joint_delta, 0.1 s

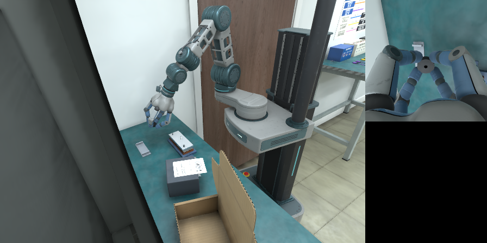R joints 70 -92 7 130 17 17 -128, 521 -101 906, 49 -11 -86, -65 61 -45, 26, tips 0 -22 157, 21 0 157, 0 23 157, -24 0 157. Torso joints 543. Base. Camera 605 732 1405, -22 -82 -52, -94 31 -9

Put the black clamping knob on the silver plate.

R458484454490479653371485t500509496i485500493m500486494r514500494 B500500500
